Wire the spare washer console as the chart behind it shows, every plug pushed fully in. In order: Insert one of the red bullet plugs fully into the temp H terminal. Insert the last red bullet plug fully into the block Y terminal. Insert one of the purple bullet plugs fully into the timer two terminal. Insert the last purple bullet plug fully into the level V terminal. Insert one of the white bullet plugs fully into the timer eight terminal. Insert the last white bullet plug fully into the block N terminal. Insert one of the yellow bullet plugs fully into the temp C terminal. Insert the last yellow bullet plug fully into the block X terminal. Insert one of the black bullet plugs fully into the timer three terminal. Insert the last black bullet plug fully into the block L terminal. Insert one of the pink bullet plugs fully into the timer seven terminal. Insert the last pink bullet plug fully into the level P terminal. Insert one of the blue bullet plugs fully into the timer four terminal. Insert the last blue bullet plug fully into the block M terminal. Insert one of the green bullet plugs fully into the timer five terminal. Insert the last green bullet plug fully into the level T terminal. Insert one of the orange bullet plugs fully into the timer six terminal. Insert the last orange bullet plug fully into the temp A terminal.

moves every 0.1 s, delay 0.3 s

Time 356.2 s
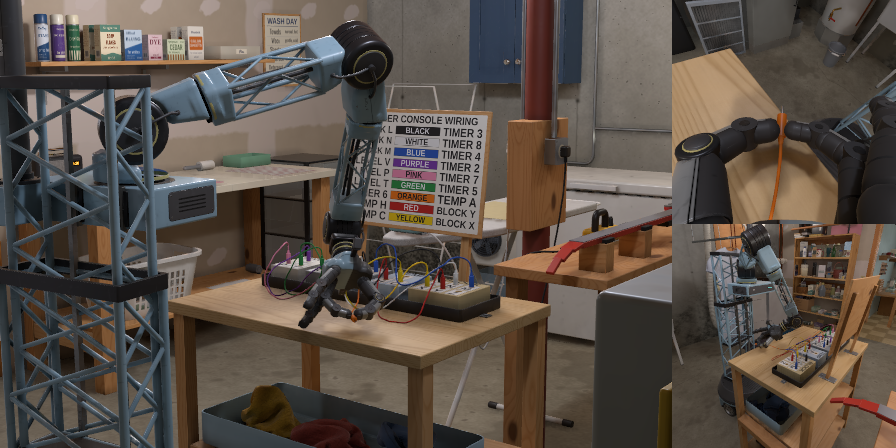C509 R505642787507557418402486482004t500483658i530603673m500510661r470603673e510500790

Ri500498500
hold
R501497502
R502491505i500498501r500503498
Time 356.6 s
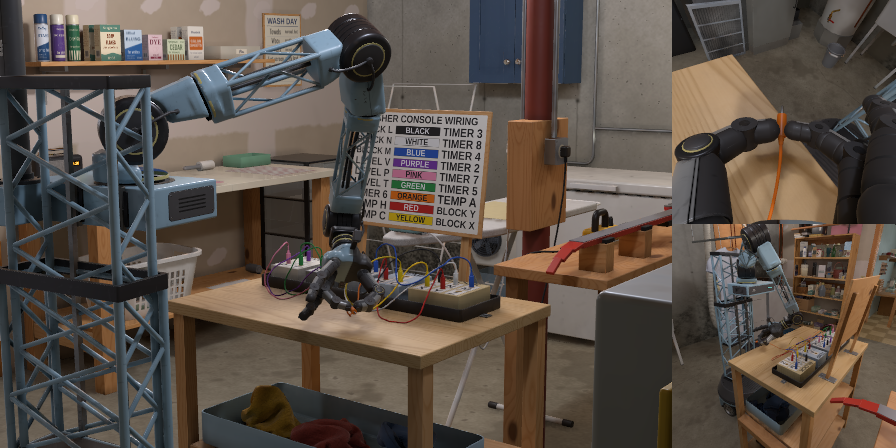C509 R505639788507557418402486483004t500483658i530599675m500510661r470601675e509498790

R504482509503500501500
R505474512507500502500
R508465516512500504500t500512493m500480487e492460470
R509459520516500505500t500511493m500482488e489454460
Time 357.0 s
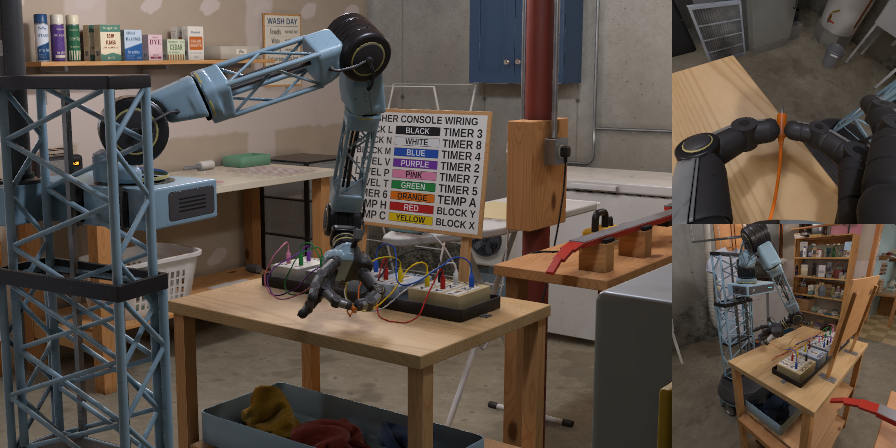C509 R506637789507557418402486483004t500483658i530595676m500510661r470605672e509497791

R511456522518500506500t500513492m500479486e487453453
R512458525519499506500t500515490m500476482
R514463530520499507500t500517489m500473480
R517469535520499507500t500519487m500470477
